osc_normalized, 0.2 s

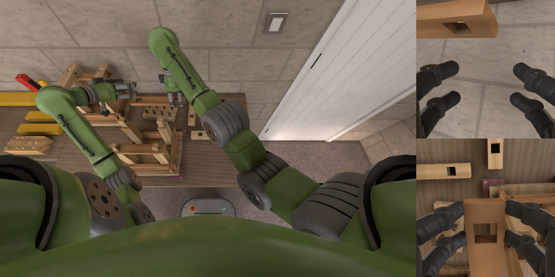R 557 132 294, 0 0 -100, -100 1 0, 35, tips 18 -26 145, 18 25 146, -18 25 145, -18 -26 145. L 582 342 348, 76 -38 -53, 36 92 -14, 55, tips 18 36 146, 18 -35 147, -18 -36 146, -18 36 146. Base. Head 0 63. Camera 98 3 823, 45 0 -89, 0 -100 0

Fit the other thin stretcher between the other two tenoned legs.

[-0.208, 0.250, 0.025, 0.000, 0.000, 0.000, 0.67, 0.000, 0.000, 0.000, 0.000, 0.000, 0.000, 0.000, 0.000, 0.000, 0.000, 0.000, 0.000, 0.000, 0.000, 0.000, 0.000, 0.000, 0.000, 0.12, 0.000, 0.000, 0.000, 0.000, 0.000, 0.000, 0.000, 0.000, 0.000, 0.000, 0.000, 0.000, 0.000, 0.000, 0.000, 0.000, 0.000]
